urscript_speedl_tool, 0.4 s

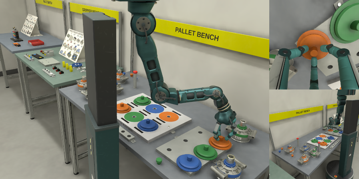R 459 721 1035, -1 100 0, -90 0 44, 35, tips 0 -26 152, 24 14 152, -21 12 153. Base. Camera 764, 1 41 91, 100 -2 0

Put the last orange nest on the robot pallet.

speedl(in_tool([0.000, 0.000, 0.016, 0.00, 0.00, 0.00]), a=5)
rq_move(219)
set_thumb([0.000, 0.015, 0.000])
set_index([-0.011, -0.006, 0.000])
set_middle([0.011, -0.006, -0.001])
set_base([0.000, 0.000, 0.000])
